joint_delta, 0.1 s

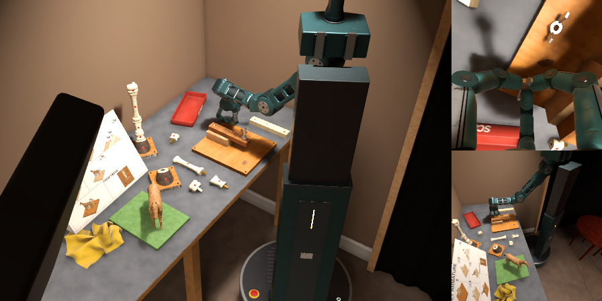R joints -53 32 56 -40 -84 -94, 426 339 846, -1 0 -100, -86 51 0, 10, tips 0 -15 136, 10 6 135, -11 6 136. Torso joints 756. Base. Camera -1416 223 2252, 76 6 -65, 7 -100 0

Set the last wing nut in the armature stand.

R500514414492557549490t500505497i497496498m505495496 B500500500
